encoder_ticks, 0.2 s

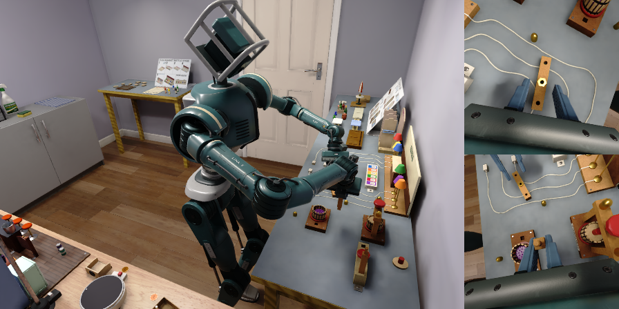R joints 76 25 -90 89 -87 56 -30, 472 30 135, 0 52 -85, 100 0 0, 15. L joints 24 62 -42 102 -93 60 -53, 424 263 53, 15 -50 -85, -96 -28 0, 42. Torso joints 463. Base. Camera 508 -875 777, -41 78 -48, 90 43 -6
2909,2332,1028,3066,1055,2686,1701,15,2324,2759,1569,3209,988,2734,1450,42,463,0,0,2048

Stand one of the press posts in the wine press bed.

2909,2286,1006,3110,993,2663,1810,0,2324,2759,1569,3209,988,2734,1450,42,463,0,0,2048
